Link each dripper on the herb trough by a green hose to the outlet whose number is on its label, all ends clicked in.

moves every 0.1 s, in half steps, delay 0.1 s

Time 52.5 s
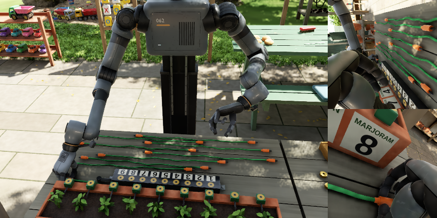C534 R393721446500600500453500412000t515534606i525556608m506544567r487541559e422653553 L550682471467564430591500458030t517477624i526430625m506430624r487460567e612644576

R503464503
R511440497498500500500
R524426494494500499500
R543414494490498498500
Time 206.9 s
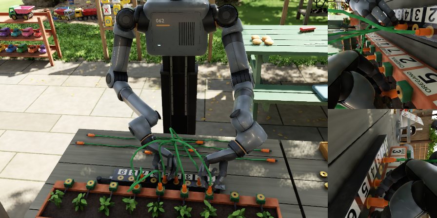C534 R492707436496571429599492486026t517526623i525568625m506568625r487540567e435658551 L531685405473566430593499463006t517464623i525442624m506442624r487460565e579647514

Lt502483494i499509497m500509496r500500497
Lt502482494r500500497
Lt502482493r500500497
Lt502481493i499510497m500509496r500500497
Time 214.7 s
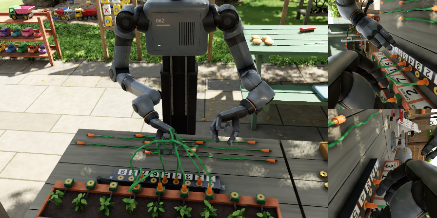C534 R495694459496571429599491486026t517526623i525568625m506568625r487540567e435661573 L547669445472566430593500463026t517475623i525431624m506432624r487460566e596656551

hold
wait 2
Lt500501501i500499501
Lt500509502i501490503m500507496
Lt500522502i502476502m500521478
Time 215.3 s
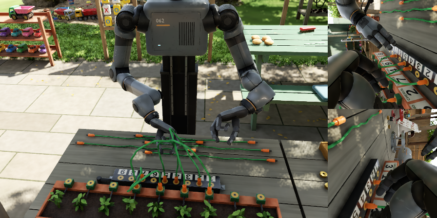C534 R495694459496571429599491486026t517526623i525568625m506568625r487540567e435661573 L547669445472566430593500463027t517475624i526431625m506432624r487460566e596656551

Lt500531499i503469499m500523463
Lt500529496i502475496m500512461
Lt500518496m500504473
Lm500500488
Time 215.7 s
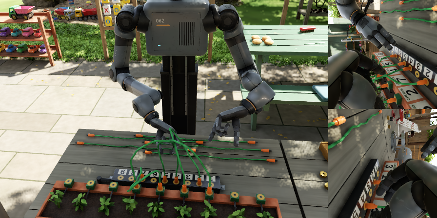C534 R495694459496571429599491486026t517526623i525568625m506568625r487540567e435661573 L547669444472566430593500463060t517505624i528400625m506456588r487460566e596656551

Lm500501495
hold
hold
hold
R479494509501496502500t500498500i500501500m500501500 L524510510507480506500t500495502i500499500
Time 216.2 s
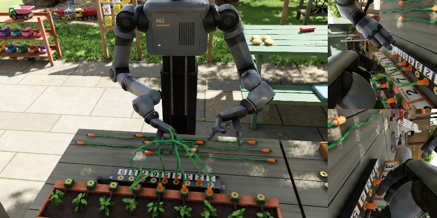C534 R495694459496571429599491486026t517526623i525568625m506568625r487540567e435661573 L547669444472566430593500463069t517513622i529399625m506456575r487460566e596656551

R456490520502492507500i500502500m500502500 L551522519516460512500t500487502i499504500
R444486527502490509500 L566530526523450516500t500484500i499510500
R439484528502490509500 L569532527525446516500t500487496i499511499e472510565
R439484528504490509500 L572534524525444516500t500489490i499509494e466510562
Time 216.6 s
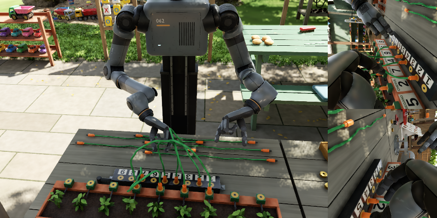C534 R487693462497571430599496491029t517524624i526570625m506570625r487540567e426657575 L556673448483571432598510486054t517501624i528405626m506456575r487460566e594657560

R440486526504490509500 L573534522523444516500t500488485i499510487e466508553
R440486526504490509500 L572534524523444516500t500489488i499511485e466506547
R439486528504488509500 L572534524525444516500t500490493i499510489e468504539
R438486528502488509500 L574532524525444516500t500490498i499511496e489496534
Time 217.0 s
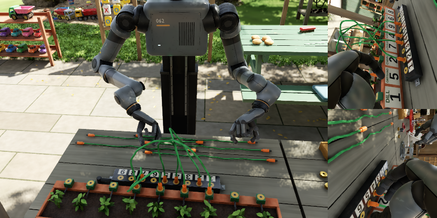C534 R474690468497573432600502498030t517524624i526570625m506570625r487540567e412649578 L572681453500581442593521529031t517485610i527420613m506456575r487460566e586659572

R438486526502490509500 L575532523525444516500t500495499i499510499e497494530
R440486526504490509500 L575534523525444516500i499505500e502492525
R440486526504490509500 L575536523525444516500i499504500e498496518
R439486528504490509500 L575534523525444516500t500499500e503496513
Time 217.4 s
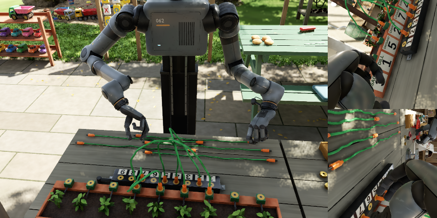C534 R461687475498574433599509506030t517524624i526570625m506570625r487540567e399637581 L588688459509591460570523568017t517477607i526432609m506456575r487460566e585658578

R439484528504490509500e463438518 L575534523525444516500t500498501e499500504
R439486528504488509500e469438517 L570534524525444516500t500496501e504498501
R440488526504488509500 L564534524523444516500t501497499i500503498e497502497
R445488523504490509500 L551534527521448514500t500499500i500500499e500500500
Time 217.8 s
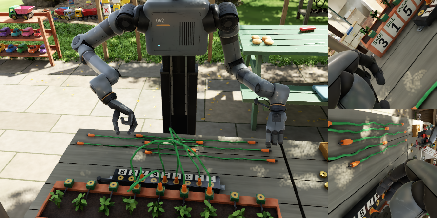C534 R448684481498575434598515515030t517524624i526570625m506570625r487540567e391624585 L604696464509598482533515593014t517476608i526434609m506456575r487460566e585658580

R452488521502492507500 L535532527519454513500t500499500i500499500e494502501
R463492516501494504500 L519526523516466510500e490504500
R477496511501496504500 L506518516509478506500e496502501
R488498505 L501510506505490503500e501498504
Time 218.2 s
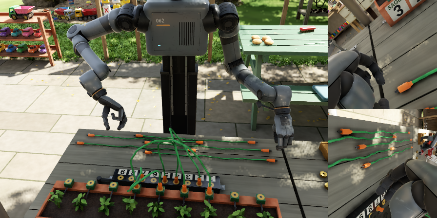C534 R437681485498576435596520521030t517524624i526570625m506570625r487540567e387614589 L612703470502600498500502600012t517473608i526434608m506456575r487460566e584658579

Le502498500
L500500500500500500500
hold
L497502497
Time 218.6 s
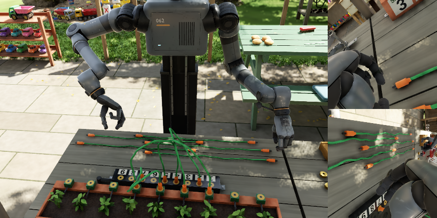C534 R436681486498576435595521522030t517524624i526570625m506570625r487540567e387612589 L613704471501600500495500600012t517473608i526434609m506456575r487460566e584658580

L487520485
L478540472
L475552467e510504478
L477552470e517500480
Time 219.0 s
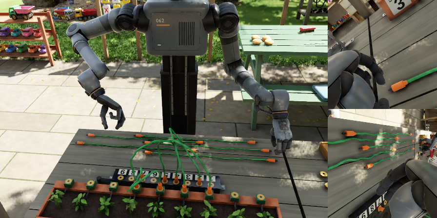C534 R436681486498576435595521522030t517524624i526570625m506570625r487540567e387612589 L610708469501600500495500600012t517473608i526434609m506456575r487460566e583659577

L486546482e506502483
L492538490500502502500e495504486
L497528497e496502493
L500518500
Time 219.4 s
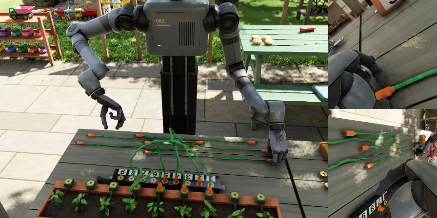C534 R436681486498576435595521522030t517524624i526570625m506570625r487540567e387612589 L607718464500600500496500600012t517473608i526434609m506456575r487460566e585659573

hold
Li500500501
Lt500496501i500504501
hold
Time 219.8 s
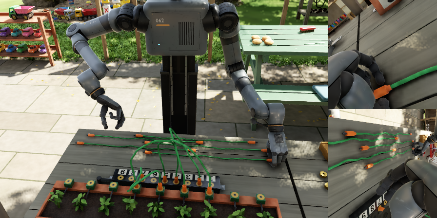C534 R436681486498576435595521522030t517524624i526570625m506570625r487540567e387612589 L607720464500600500496500600012t517473607i526434608m506456575r487460566e585659573

Li500504500
Lt500498500i500505500
hold
Lt500498500i500504500
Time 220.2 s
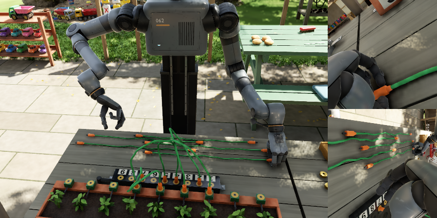C534 R436681486498576435595521522030t517524624i526570625m506570625r487540567e387612589 L607720464500600499496501600006t517470607i525439608m506456575r487460566e585659573

Li500504501
Lt500502501i500499501
Lt501497499i500504498m500500499r500500499
Lt501491496i499508495m500500497r500500497
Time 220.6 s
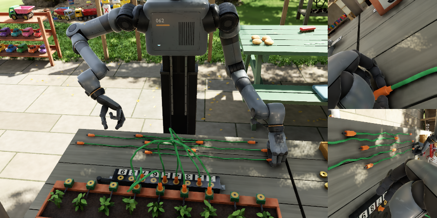C534 R436681486498576435595521522030t517524624i526570625m506570625r487540567e387612589 L607720463500600499496501600003t517469607i525442609m506456575r487460566e585659573

Lt502487494i499512493
Lm500500497r500500497
Lt502487495i499512494m500500497r500500497
Lm500500497r500500497
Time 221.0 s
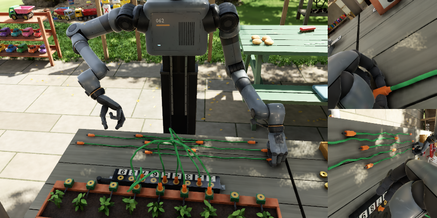C534 R436681486498576435595521522030t517524624i526570625m506570625r487540567e387612589 L607720464500600500496500600000t517467606i525444607m506456572r487460563e585659573

Lt503487495m500500497r500500497
Li499512494m500500497r500500497
hold
Lm500500497r500499498
